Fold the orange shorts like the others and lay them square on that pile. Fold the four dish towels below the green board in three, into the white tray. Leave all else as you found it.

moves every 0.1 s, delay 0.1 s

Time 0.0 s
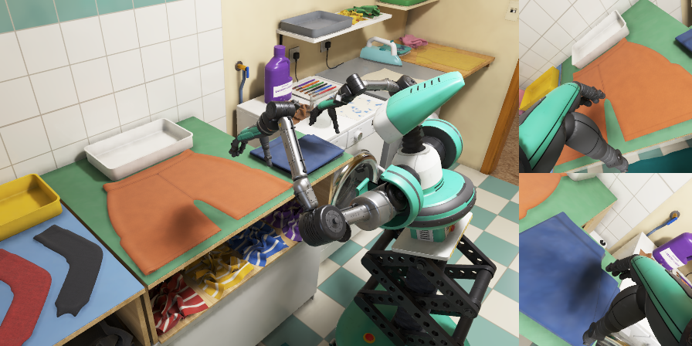C533 R564692627500600500420500560096t515488623i521606624m504606625r487607622l472604602e648668665 L496671535501600500580499440096t515512623i521394624m504394625r487393622l472396602e542677462

hold
R501497500 L501497499
R501491499e499497499 L502490499e499495501
R502483499501500501500e499491498 L502483499501500501500e499489501
R502477499e502484496 L502477499e501482500
R502474498e502481495 L503474498e500479502
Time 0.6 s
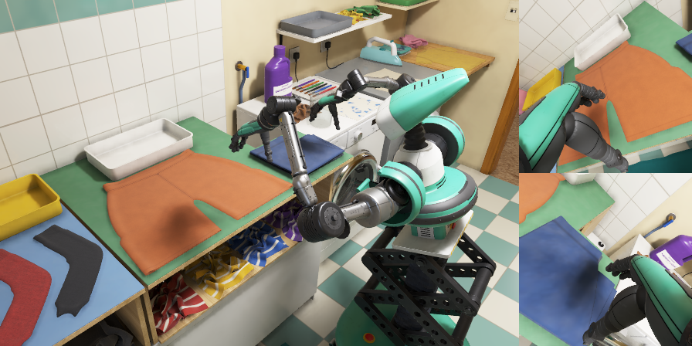C533 R564683627499600501420498560096t515488623i521606624m504606625r487607622l472604602e648664664 L497662534500600501580501440096t515512623i521394624m504394625r487393622l472396602e541673463

R501475499e501481495 L501474499e499479504
R500478501e503480495 L499479501e501479502
R500481501e504481495 L499481501e501481501
R500481500e503481495 L500480500e502481501
R500483500e503483496 L501483500e502483500
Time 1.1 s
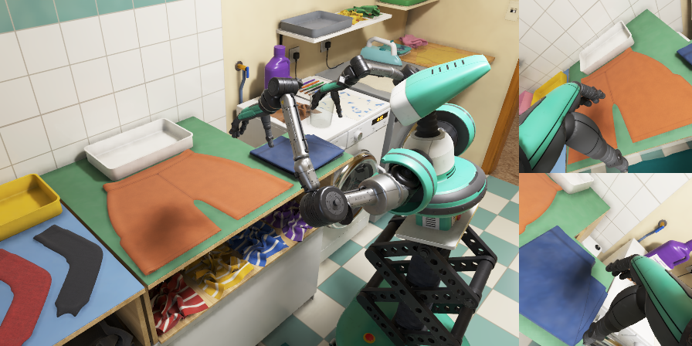C533 R564672627499600501420499559096t515488623i521606624m504606625r487607622l472604602e649653661 L497651534500600501580500440096t515512623i521394624m504394625r487393622l472396602e542661464

R500485500e503485496 L501485500e501486500
R500483500e503483496 L499483501e501484501
R500481500e503481496 L499481500e502481501
R500485500e504483497 L500485500e502484500
R500487500e502486497 L500487500e500487501
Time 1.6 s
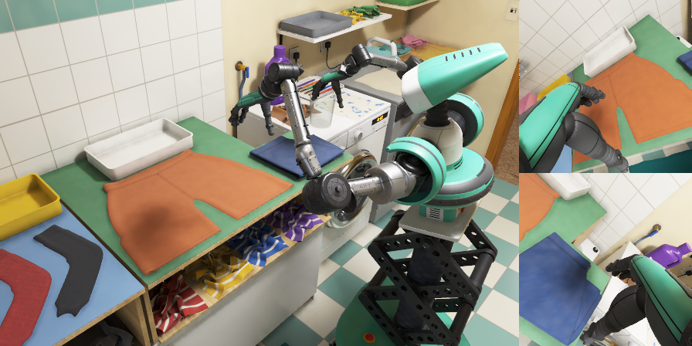C533 R564663627499600501420499559096t515488623i521606624m504606625r487607622l472604602e651644659 L497642534500600500580500440096t515512623i521394624m504394625r487393622l472396602e543652465

R500486501e502487497 L499486501e500487502
R500486501e501486497 L499486501e500487503
R500489501e501488498 L500488500e499490502
R500490501e500490498 L500490500e500492503
R499491500e500491498 L500491501e500493504
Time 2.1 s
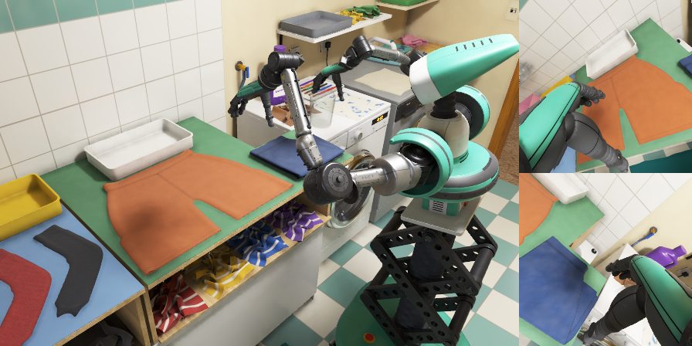C533 R564657627499600501420499560096t515488623i521606624m504606625r487607622l472604602e652637657 L496635534500600500580500440096t515512623i521394624m504394625r487393622l472396602e543646466

R499492500499500499500e499492498 L499492501500500499500e499494505
R500494500e500493498 L499494501e499496505
R500498501e501495499 L499498500e500498502
R500500500
hold
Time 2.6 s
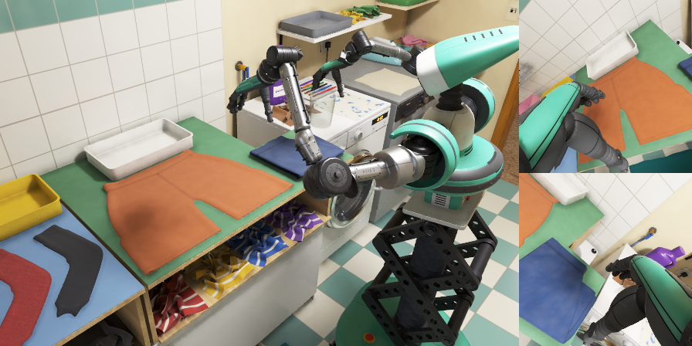C533 R564655627500600500420500560096t515488623i521606624m504606625r487607622l472604602e652634657 L496633534501600500580500440096t515512623i521394624m504394625r487393622l472396602e543645467

hold
hold
B501501500
B502505501
B504511501
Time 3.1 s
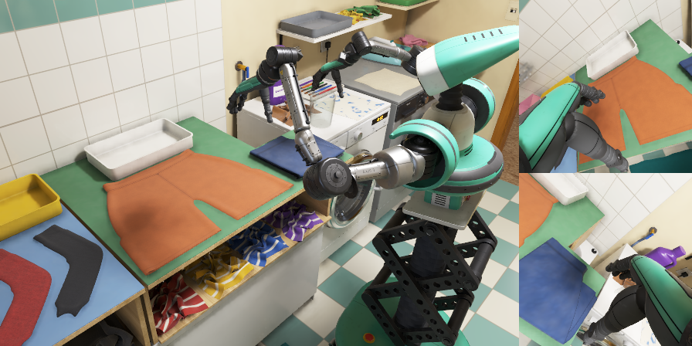C533 R563655627500600500420500559096t515488623i521606624m504606625r487607622l472604602e651635656 L495633534501600500580500440096t515512623i521394624m504394625r487393622l472396602e542645467

B507517502
L497501498 B510524503
B513530504
B515536505
B517541506
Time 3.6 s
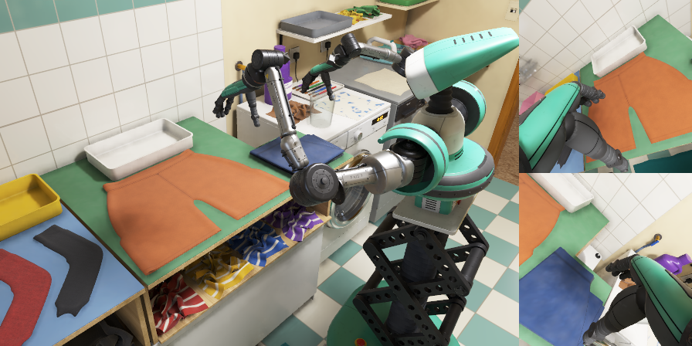C533 R549655618500600500419500558096t515488623i521606624m504606625r487607622l472604602e637635649 L482633525501600500581500441096t515512623i521394624m504394625r487393622l472396602e529645458

B519546506
B521550506
B523554507
B524558508
B525561508
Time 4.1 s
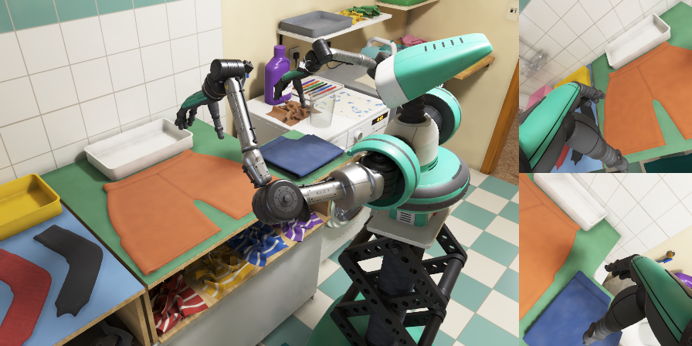C533 R520655600500600500417500556096t515488623i521606624m504606625r487607622l472604602e607635632 L456633504501600500583500444096t515512623i521394624m504394625r487393622l472396602e505645439

B526563508
B527564508
B528565509
B528566509
B527566509
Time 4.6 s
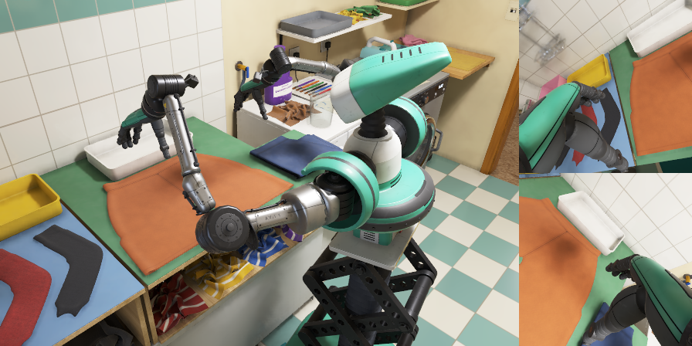C533 R485655576500600500416500554096t515488623i521606624m504606625r487607622l472604602e571635611 L424633478501600500584500446096t515512623i521394624m504394625r487393622l472396602e475645415

B527565508
B526564508
B525561508
B524558508
B523555507
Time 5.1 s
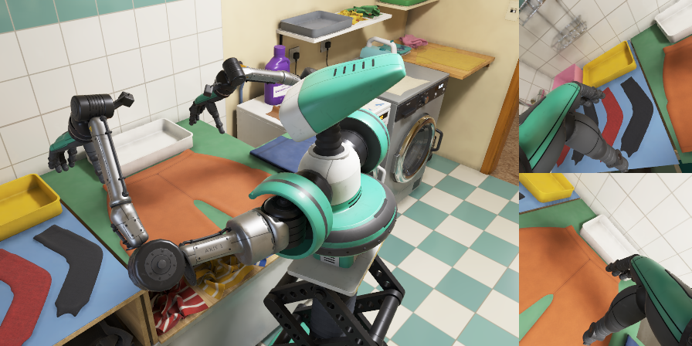C533 R452655551500600500414500551096t515488623i521606624m504606625r487607622l472604602e537635590 L394633452501600501586500449096t515512623i521394624m504394625r487393622l472396602e448645390

B522551507
B520546506
B517542506
B515537505
B513531504
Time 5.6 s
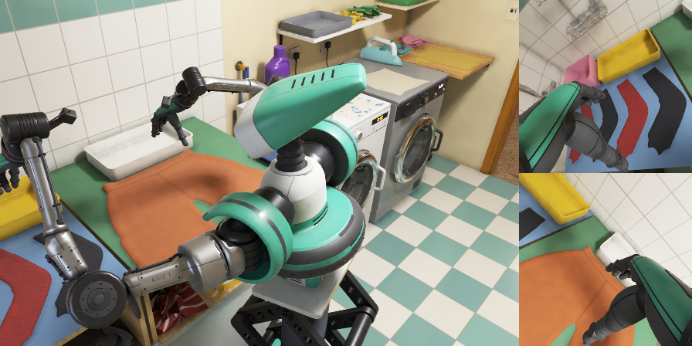C533 R427655531500600500413500549096t515488623i521606624m504606625r487607622l472604602e513635573 L371634430501600501587499451096t515512623i521394624m504394625r487393622l472396602e428645372

B511525503
B508518502
B505512502
B502506501
hold
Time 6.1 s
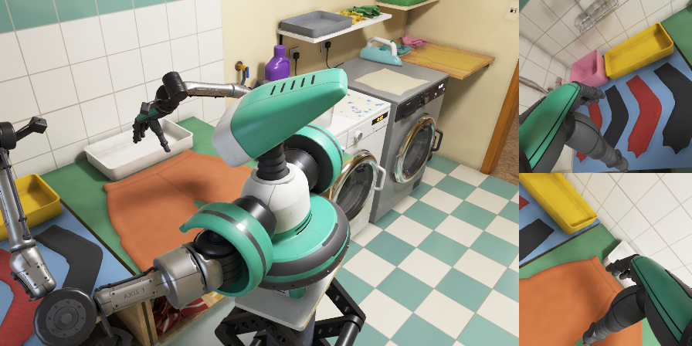C533 R420655526500600500412500548096t515488623i521606624m504606625r487607622l472604602e504635567 L365634425501600501588499452096t515512623i521394624m504394625r487393622l472396602e421645365

hold
hold
hold
hold
hold
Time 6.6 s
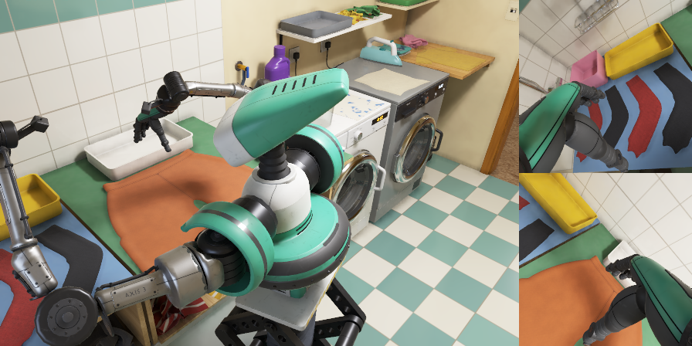C533 R420655526500600500412500548096t515488623i521606624m504606625r487607622l472604602e504635567 L366633425501600500588500452096t515512623i521394624m504394625r487393622l472396602e421645365

hold
hold
hold
hold
R500500499
R500501498498500499500
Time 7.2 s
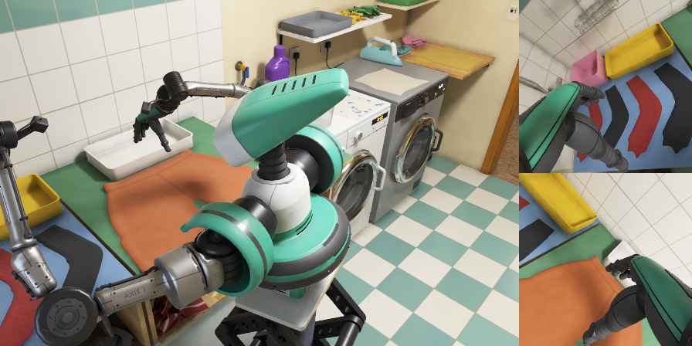C533 R420655526500600500412500548096t515488623i521606624m504606625r487607622l472604602e504635567 L366633425501600500588500452096t515512623i521394624m504394625r487393622l472396602e421645365

R500504495495500499500
R499506491492499498500e499502500
R499508488489499497500e500500500
R499509484486499496500e499503500
R499509480483500495500e498505500
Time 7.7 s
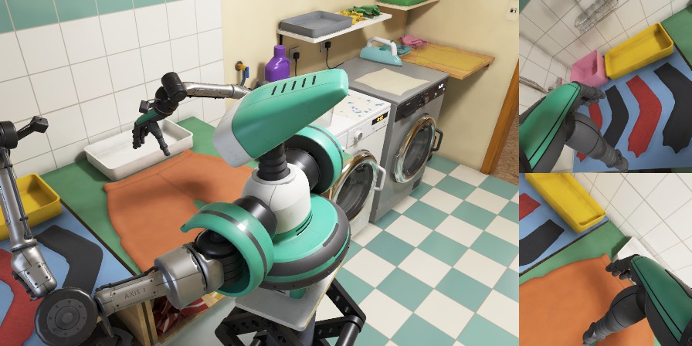C533 R420658521504599486412510547096t515488623i521606624m504606625r487607622l472604602e504636567 L366633425501600500588500452096t515512623i521394624m504394625r487393622l472396602e421645365

R499509477480501494500e498505500
R500508474476501494500e500505501
R499504472473502493500e500505501
R498500471470504492500e497509500
R496494470468506490500e497509500
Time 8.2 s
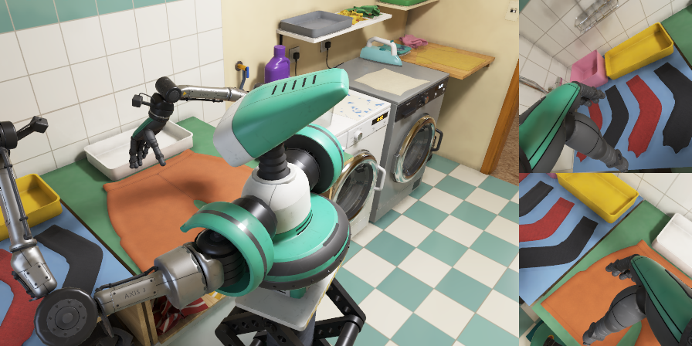C533 R420661505515582445416540537096t515488623i521606624m504606625r487607622l472604602e503639567 L366633425501600500588500452096t515512623i521394624m504394625r487393622l472396602e421645365

R494488471465508489500e498508500
R491482474463510488500e498509500
R488477479461511487500e498509500
R483472487459513485500e500511501
R476467496457516483500e498511500
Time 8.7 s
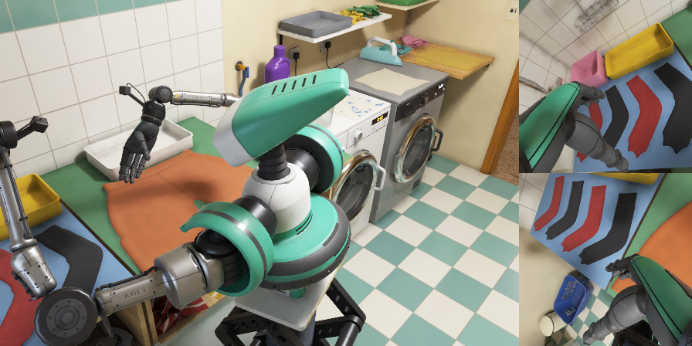C533 R415650489514525404435575510096t515488623i521606624m504606625r487607622l472604602e501644567 L366633425501600500588500452096t515512623i521394624m504394625r487393622l472396602e421645365

R470465506456518482500e498511500
R464467518456519480500e499512500
R460471531455520478500e500512500
R456477543454521476500e498513499
R454486554454521475500e499513499
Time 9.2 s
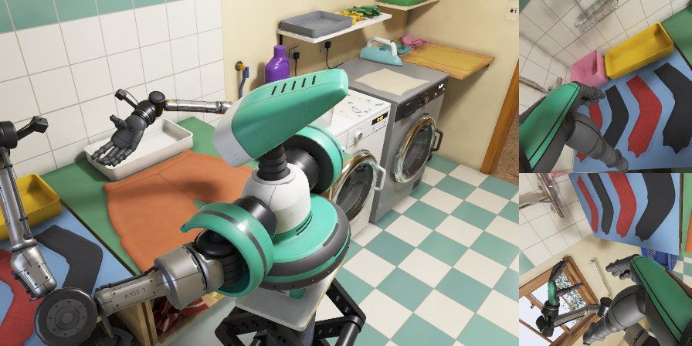C533 R395629499474447419461582459096t515488623i521606624m504606625r487607622l472604602e500650567 L366633425501600500588500452096t515512623i521394624m504394625r487393622l472396602e421645365

R454498563454522474500e499512499
R451512571456524473500e497509498
R450526552460523469500e490501494
R453541513463518463500e482492489
R461552484465515460500e477485485
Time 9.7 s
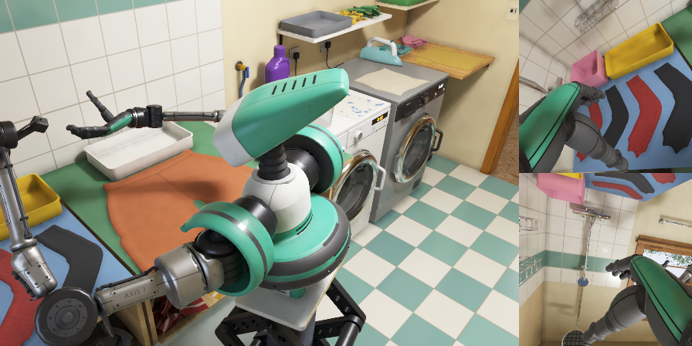C533 R366635531420441494471548417096t515488623i521606624m504606625r487607622l472604602e495652564 L366633425501600500588500452096t515512623i521394624m504394625r487393622l472396602e421645365

R473563476468516458500
R486564485472519460500
R495547517474523468500
R502528545475526475500e498491498
R508520552476525479500e502496502
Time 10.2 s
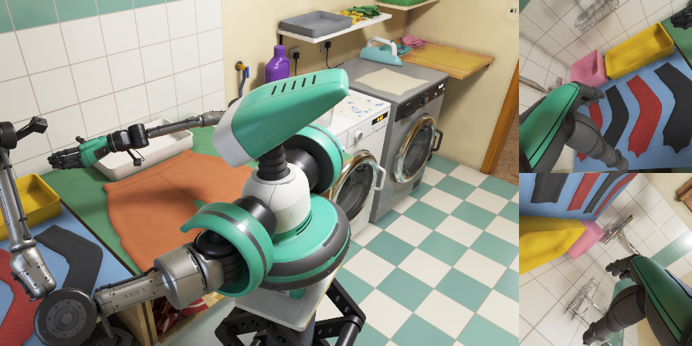C533 R355666533410513542461518410096t515488623i521606624m504606625r487607622l472604602e488645558 L366633425501600501588500452096t515512623i521394624m504394625r487393622l472396602e421645365

R513519544477522480500e502497502
R516519534478519481500
R518517524479516482500
R519515517480514483500
R519513512481512485500
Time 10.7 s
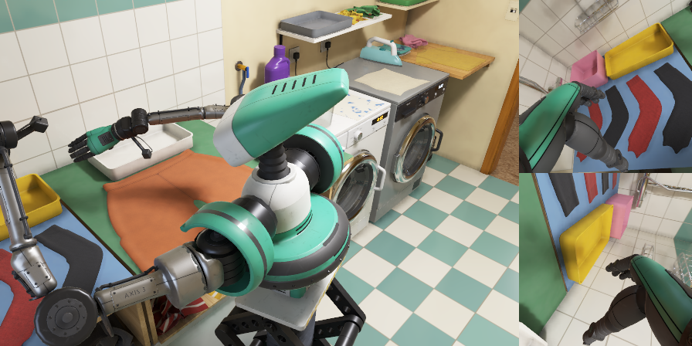C533 R364679553443562554433504426096t515488623i521606624m504606625r487607622l472604602e490644559 L366633425501600500588500452096t515512623i521394624m504394625r487393622l472396602e421645365

R517511507483509487500e501497501
R516508503485507488500
R514504500488505490500
R511502500490504492500
R509502499492503494500
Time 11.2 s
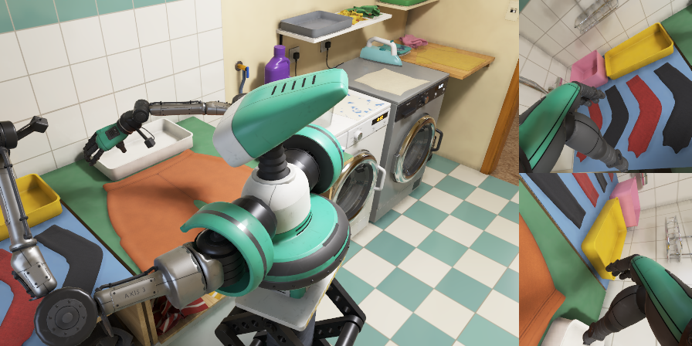C533 R374684555467586540423500436096t515488623i521606624m504606625r487607622l472604602e490644560 L366633425501600500588500452096t515512623i521394624m504394625r487393622l472396602e421645365

R506501499494502496500
R504501500497501498500
hold
hold
hold
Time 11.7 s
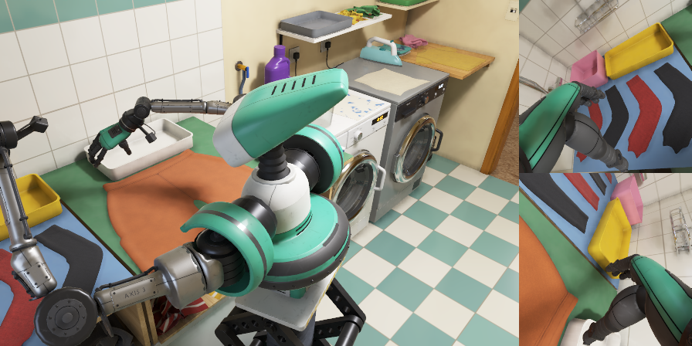C533 R376685555473590534422500438096t515488623i521606624m504606625r487607622l472604602e491644560 L366633425501600500588500452096t515512623i521394624m504394625r487393622l472396602e421645365

R499501500t500505501i500495501m500494500r500494500l500496502 L505506504500504500500t500495501i500505501m500506500r500506500l500504502
R499503500t500511501i500489501m500489500r500489500l500492504e499497499 L511513508500508500500t500489501i500511501m500511500r500511500l500508504
R499504500t500511501i500488501m500488500r500488500l500492504 L516519511500511500500t500489501i500512501m500512500r500512500l500508504
R498504500t500513500i500488500m500488500r500488500 L519522512500514500500t500487500i500512500m500512500r500512500
R498506500t500512500i500489500m500488500r500488500l501494503 L520524513500515500500t500488500i500511500m500512500r500512500l501506503
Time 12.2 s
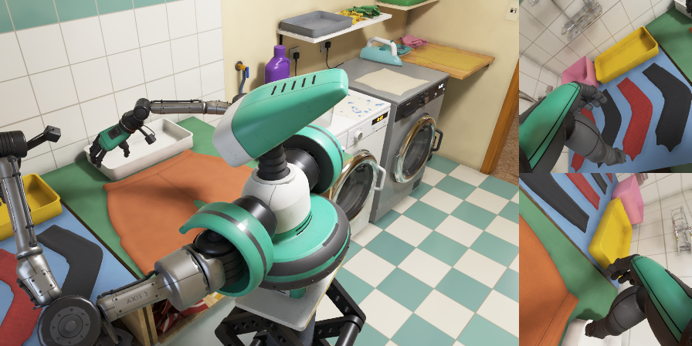C533 R376687555473590534422500438077t515500624i521592626m504593625r488594622l472596606e490644560 L372641430500600500579500438078t515500624i521408626m504407625r488406622l472404606e424648361

R498506500t500512500i500489500m500488500r500488500l501491503 L520524514500515500500t500488500i500511500m500512500r500512500l501510503
R498506500t500512500i500489500m500488500r500488500l500489502 L520524515501515500500t500488500i500511500m500512500r500512500l500511502
R498506500t500506500i500498500m500499500r500495500l500491501 L520524515501515499500t500494500i500502500m500501500r500505500l500509501
R498506500t501520497i500491499m500496499r500496500l500493500 L520524514500515499500t501480497i500509499m500504499r500504500l500507500
R498506500t500501500i500497500m500497500r500498500l500498500 L520523514500515500500t500499500i500503500m500503500r500502500l500503500
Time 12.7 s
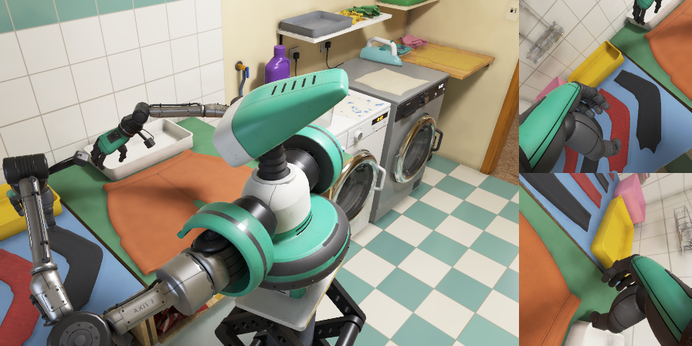C533 R374691555473590534422500438048t515517624i521580625m504582625r488580622l473583609e489645559 L383655438501600500558500418049t515483624i521420625m504418625r488420622l473417609e429650355

R498506500t500507499i500494499l500497500 L520523514500515500500t500493499i500506499l500503500
R498505501t499493501i500501500 L520524514500515500500t499507501i500499500
R498505501500500499500m500499500l500498500 L520524514501515500500r500501500
R498506500 L520524514501515500500
R498506500 L520524514500515499500
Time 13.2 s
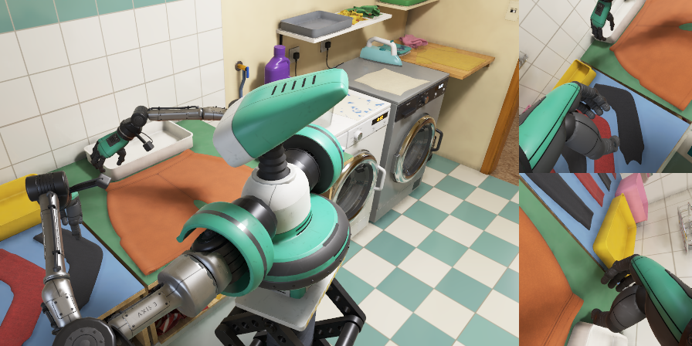C533 R373694555474590534422501438045t515517624i521577625m504577625r488578622l472580609e487647557 L394668445500600500532500405045t515483624i521423625m504423625r488422622l473420609e432651352

R498506500 L520524515500515499500
R498505500 L520524515500515500500
R498505500 L520524514500514500500
R498506500 L520524514501514500500e497504504
R498506500 L520524514501515500500
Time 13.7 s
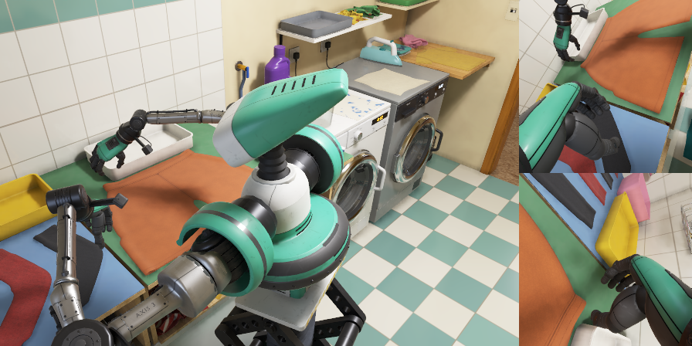C533 R372697555474590534422500438045t515517624i521577625m504577625r488578622l472580609e486649556 L405681453500600500504500400045t515483624i521423625m504423625r488423622l473420609e431655354

R498506500 L520523514500515500500
R498506500 L520524515500515500500
R498506501 L519524515500515500500
R498506501 L519523514500515500500
R498505500 L518521513500513500500
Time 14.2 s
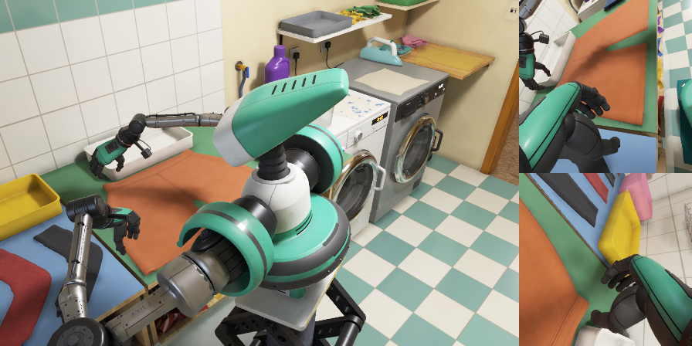C533 R371701555474590534422500438045t515517624i521577625m504577625r488578622l472580609e484651555 L416695461500600500476500403045t515483624i521423625m504423625r488423622l473420609e426662359

R499504500 L517519511501512500500
R499503500 L513515509501510500500
R499502500 L510512507500507500500
L505506504
L502501501500501500500
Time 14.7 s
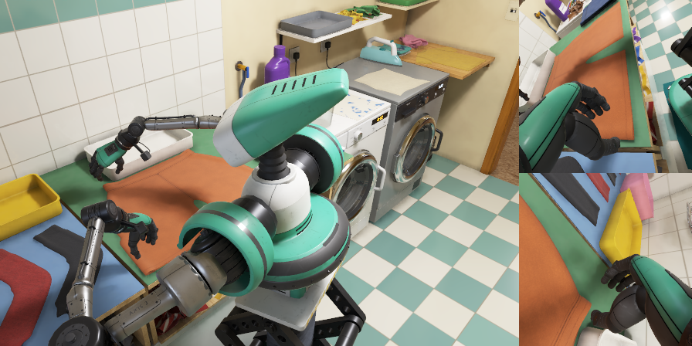C533 R370702555473590534422500438045t515517624i521577625m504577625r488578622l472580609e484652554 L422702466500600500461500408045t515483624i521423625m504423625r488423622l473420609e424667364

hold
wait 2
R500500500
R500503501t500505500i500496500m500495500r500495500l500495500 L499503500t500495500i500504500m500505500r500505500l500505500
R499508502 L498508499501502501500
R497513504500499500500i500496500m500495500r500495500l500495500 L497513500503503501500i500504500m500505500r500505500l500505500
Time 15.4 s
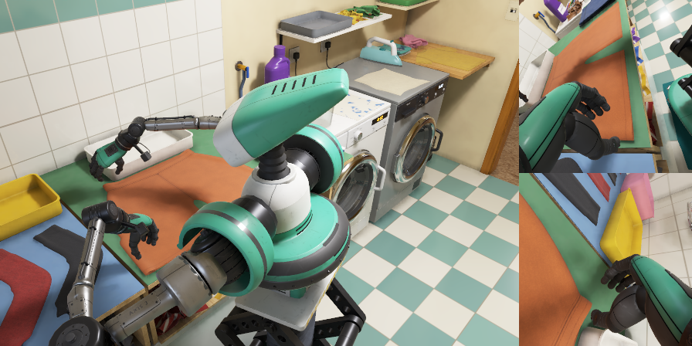C533 R370704556473590534422500438039t515520624i521574625m504574625r488574622l472576609e483653554 L422704466500600501459500409039t515480624i521426625m504426625r488426622l472424609e424667364

R496517505500498500500t501500500i500501500m499500500r500497500l500497500 L496517500504503500500t501500500i500499500m500501500r500503500l500503500
R496519505500498500500t501511498i500495499m500497499r500498500 L495519500504504500500t501489498i500505499m500503499
R496520505501498500500t500501500i500499500m500498500 L495520500504505501500t500499500i500501500m500502500
R497517505501498501500t500508499i500496500m500497500 L496518500504504501500t500492499i500504500m500503500
R497512504t502521494i500488498m500493499 L497513500503502501500t502479494i500511498m500507498
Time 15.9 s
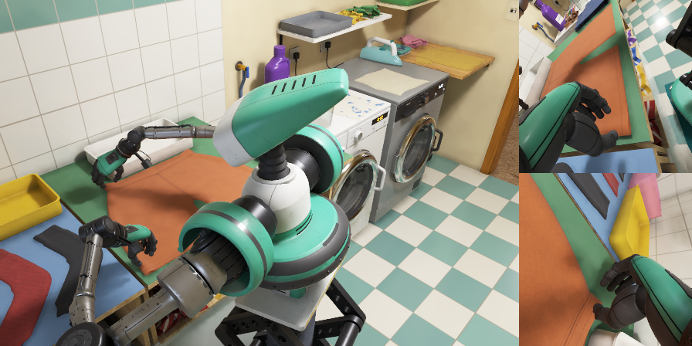C533 R367714558472590533424500435030t515526624i521571625m504570625r488571622l472573609e480659549 L419714466499600508453507412030t515474624i521429625m504430625r488429622l472427609e426670362

R498507503500499500500t500502500i500499500m500499500 L498507500502501500500t500498500i500501500m500501500e500498499
Rt499492502m500502501 Lt499508502i500498501m500498501
Rm500504501 Lm500496501
Ri500503501
R501500500 Lt500503500m500499500
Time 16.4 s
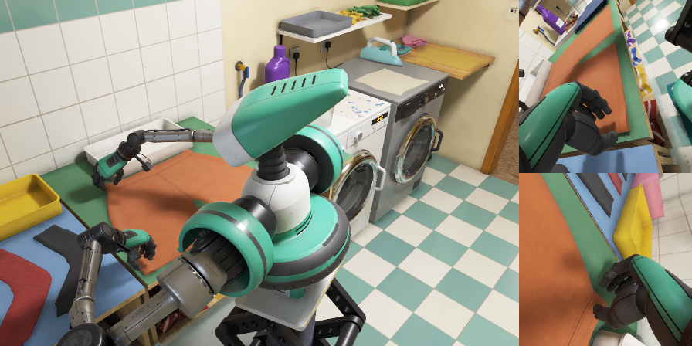C533 R367716559471590533425500434031t515524625i521570625m504570625r488571622l472573609e478660547 L418716466500600510452508413031t515476625i521430626m504430625r488429622l472427609e426669362

hold
hold
R500500500 L501501500
R500501500 L501502500
R500503500 L500502500
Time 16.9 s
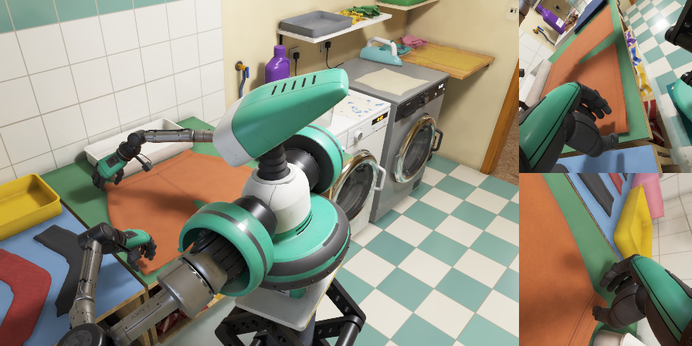C533 R367716559472590533425500434032t514523625i521570626m504570625r488571622l472573609e479661547 L419717466500600510452508413032t515477624i521430626m504430625r488429622l472427609e427670362

R500503500 L500502500
R500503500 L500502500
R500502500 L500502500
R501502500 L500502500
R501502500 L500502500
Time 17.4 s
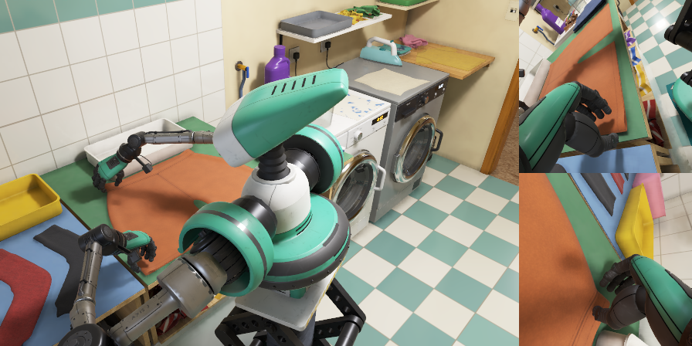C533 R367718559471590533425500434032t514523625i521570626m504570625r488571622l472573609e478661547 L419718466500600510452508413032t515477624i521430626m504430625r488429622l472427609e427670362

R500503500 L500502500
R500503499 L500503500
R500502500 L500503500
R500502501 L500502500
R500502500 L500501500
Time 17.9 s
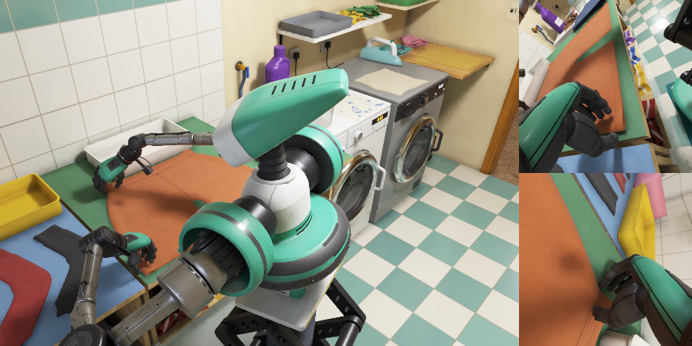C533 R367719559471590533425500434032t514523625i521570626m504570625r488571622l472573609e478662546 L418719466500600510452508413032t515477624i521430626m504430625r488429622l472427609e427670362

hold
L501500500
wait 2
L500500500
R500501500 L500501500
R500502500 L500502500
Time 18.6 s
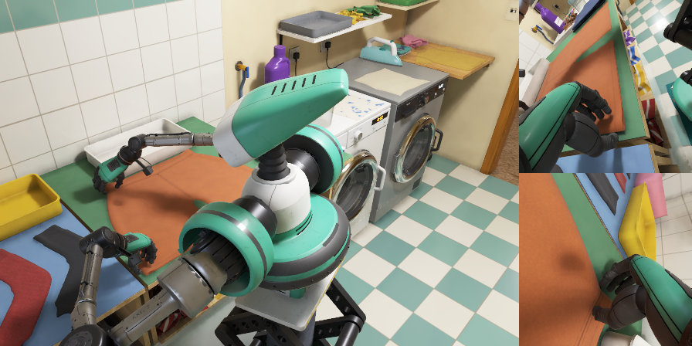C533 R367720559471590533425500434032t514523625i521570626m504570625r488571622l472573609e478663546 L419720466500600510452508413032t515477624i521430626m504430625r488429622l472427609e427671362

R500503500 L500503500
R501503500 L500503500
R501503500 L500502500
R501503500 L501502500
R500504500 L501502500
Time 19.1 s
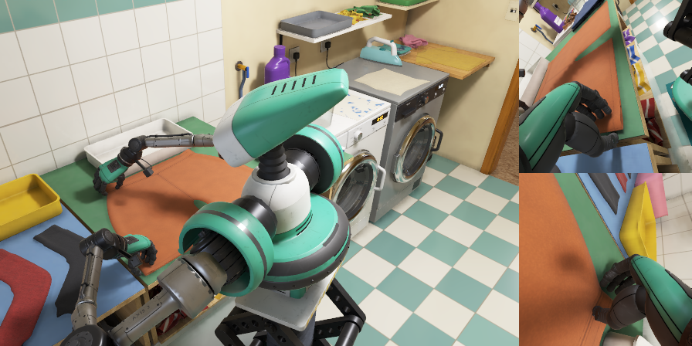C533 R367721559471590533425500434032t514523625i521570625m504570625r488571622l472573609e478663546 L419722466499600510452508413032t515477624i521430626m504430625r488429622l472427609e427671362

L500502500
L499503500
L500503500
R501504501 L500503500
Ri501501500
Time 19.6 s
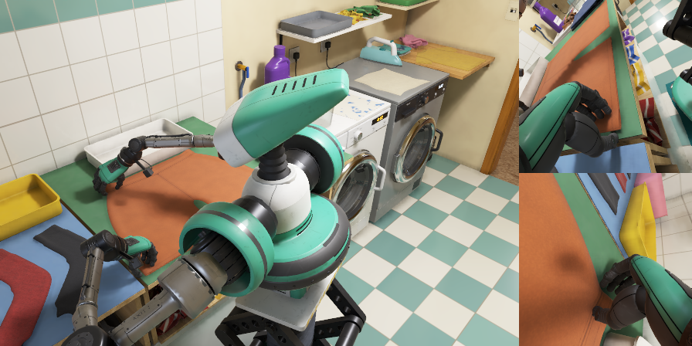C533 R367721559471590533425500434032t514523625i521570625m504570625r488571622l472573609e478663545 L419722466499600510452508413032t514477624i521430626m504430625r488429622l472427609e427671362

hold
Lt501500500
hold
R501504500
Ri501501501
Lt501500501
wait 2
L500503501i500499499
Lt502500500
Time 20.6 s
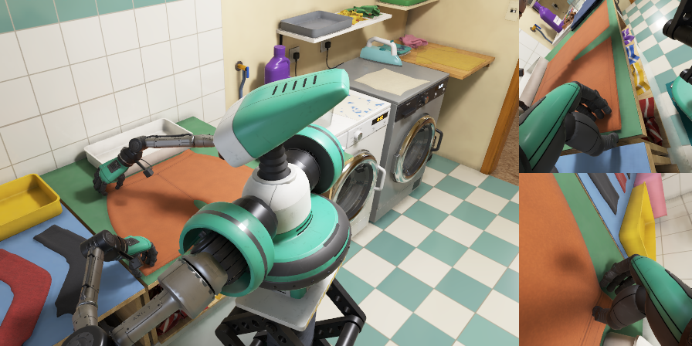C533 R367721559471590533425499434032t514523625i521570626m504570625r488571622l472573609e478663546 L419722466499600510452508413032t515477625i521430625m504430625r488429622l472427609e427671362

R501505500500500499500 L500503500499500500500
R501505500499500500500
L500502501498501501500i500501501
R501504501499499500500 L500503501
R501504501499499500500i501502500 L500503501498500501500
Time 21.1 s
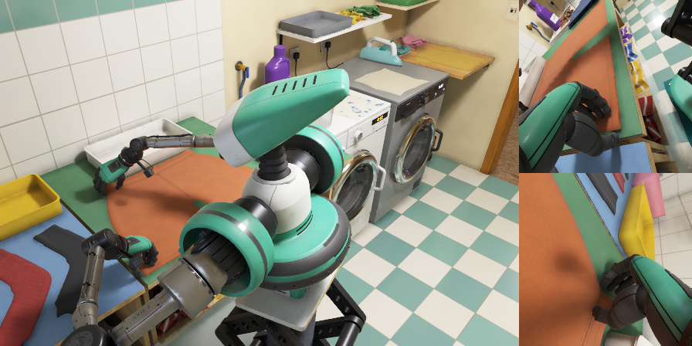C533 R367721559469590531425497434032t514523625i521570626m504570625r488571622l472573609e479664546 L419723466498600507451505413032t515477625i521430625m504430625r488429622l472427609e426672363

R501505500499500500500t501500499 L500503500497500501500t501500500
R500504500499500500500i501501500 L500503500
R500504500498500501500 L500503500497500501500
Li500499500
Lt499499499
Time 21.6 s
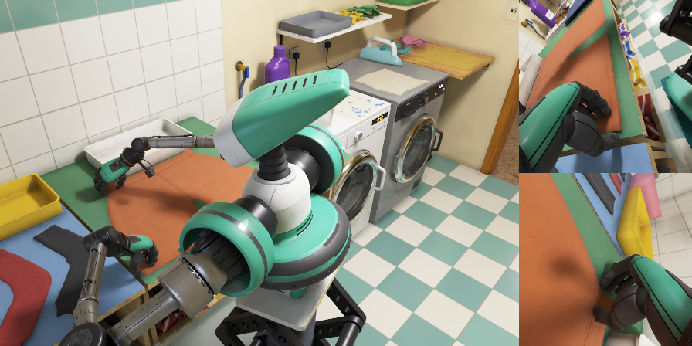C533 R367721559467590529425494434032t514523624i521570625m504570625r488571622l472573609e479665547 L419722466496600504451502413033t516478625i521430625m504430625r488429622l472427609e426672365

Rt502503500i500498500m500498500r500495500l500495500
Rt502509499i500495499m500497499r500494500l500494500
Rt502515497i499492498m500495498
Rt503525493i499486497m500493498r500496500l500497500 Lt500496500i500504500m500505500r500505500l500505500
R500504500t505535485i499481494m501489497r500497500l500497500
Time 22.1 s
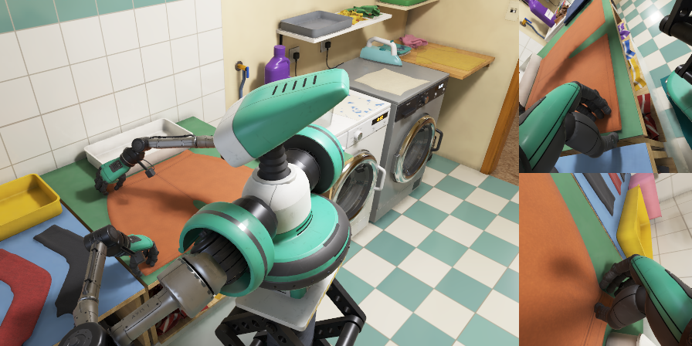C533 R367721559468590529425494434014t515536621i520564624m504565624r488565622l472567609e479665547 L419722466496600504451502413031t515476624i521430625m504430625r488430622l472428609e426672365

Rt505532484i500481493m501489497r500497500l500497500 Lm500505500r500505500l500505500
R500503500i500484494m500490497r500495500l500495500 Lt500497501i500504501m500505500r500505500l500505500
R501504500t503519489i500482493m500493498r500495500l500495500 Li500504500m500505500r500505500l500505500
Rt503520489i499480493m500495499r500495500l500495500 Lt500497500i500505500m500505500r500505500l500505500
Rt503521488i498479492m500495499r500495500l500495500 Lt500495500i500507500m500505500r500505500l500505500
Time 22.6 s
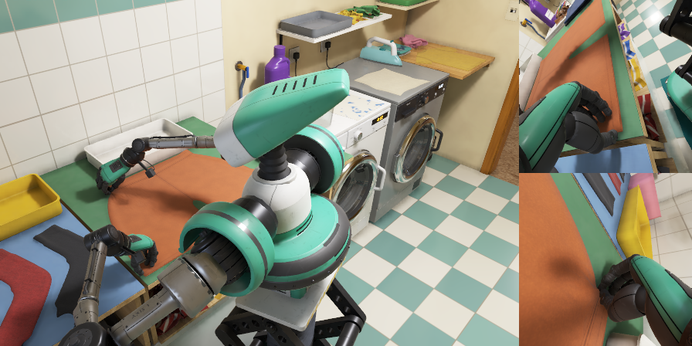C533 R367721559467590529425494434000t517550617i523558623m504552621r488559622l472561609e480665547 L419722467496600504451502413020t515471625i521434626m504438625r488438622l472436609e426672365

Rt503522487i497479492m500495499r500496500l500496500 Lt500495500i500502500m500505500r500505500l500505500
Rt504522486i496479491m500494499r500496500l501496500 Lt500495500m500505500r500505500l500505500
Rt506521487i499478491m501493498r500496500l501496500 L498504499t500495500m500506500r500505500l500505500
Rt506523486i501478490m501492497 Lt499495500m500506500r500505500l500505500
Rt505521487m501492497r500497500l500497500 Lt499495500m500506500r500505500l501506500
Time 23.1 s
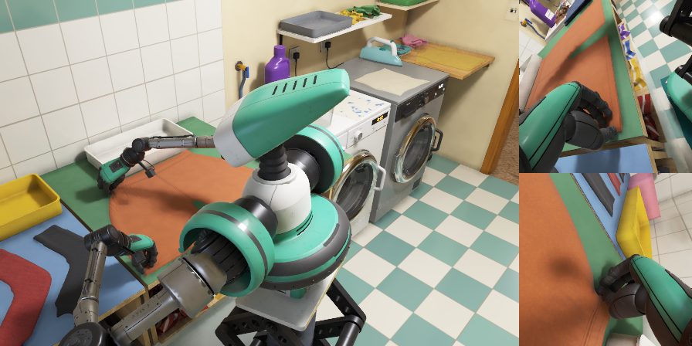C533 R367721559467590529425494434000t515555616i522552623m504552623r488552622l473554609e480665547 L419722467497600504451502413009t515464625i521434626m504446626r488446622l472444609e426672365

Ri497481491 L499503499t500495500m500506500r500506500l501506500
R499501501500500500500t506521486m501491496r500498500l500498500 L499500501500500500500t500494499m500506499r500506500l500506500
Ri498479490 Lt500494500
R499502500t506521486m501490496r500498500l500499500 L499501500t500494500
Ri497480490l500499500
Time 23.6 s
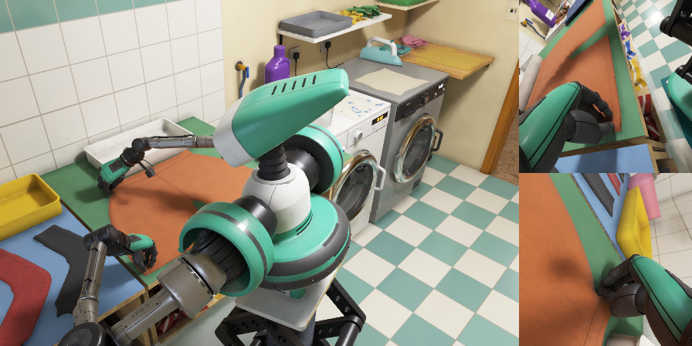C533 R366721559467590529425494434000t514556617i522551624m504551624r488550622l473552609e480665547 L419722467497600504451502413000t515458625i521435626m504452626r488453622l472451609e426672365

Rt506521486m501490495l500499500 Lt500497498i500503499r500497500l501497500
Rt506522486i497480490l500499500 Lt501484494i500512497m501506497r500499500l501498500
Rr500499500l500499500 Lt503468484i500520493m501510494l500499500
Ri497480490m502490495l500499500 Lt506457473i499525490m501514492l500501500
Rt507521485i498480490l500499500 Lt505462475i499522490m501512493
